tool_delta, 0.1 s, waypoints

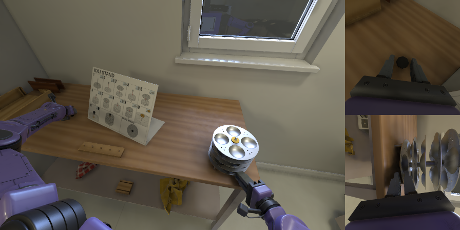R 266 561 275, -22 33 92, -8 -95 32, 14. L -609 561 661, -30 63 72, 92 0 39, 44. Base. Head 27 41. Camera 1412, 0 66 75, 100 0 0

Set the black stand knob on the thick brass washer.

R500500500500500500501 L499500500499500500500 B500500500 E499500
